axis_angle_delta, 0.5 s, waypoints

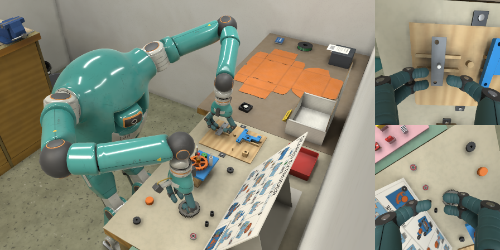R 558 -208 979, 0 0 -100, -95 32 0, 19, tips 0 -19 130, 12 17 130, -12 18 130. L 404 251 875, 1 0 -100, 99 10 1, 28, tips 0 23 129, 12 -22 131, -12 -22 130. Base. Camera 937 -683 1783, -46 62 -64, 80 61 1

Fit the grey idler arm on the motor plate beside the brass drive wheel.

right position: 0.0 0.0 0.0; gripper: 1.9; thumb: 0.0 0.0 0.0; index: 0.0 0.0 0.0; middle: 0.0 -0.1 0.0
left position: 0.0 0.0 -0.9; gripper: 2.1; thumb: 0.0 -0.6 0.0; index: 0.0 0.5 0.0; middle: 0.0 0.5 0.0
base: 0.0 0.0 0.0
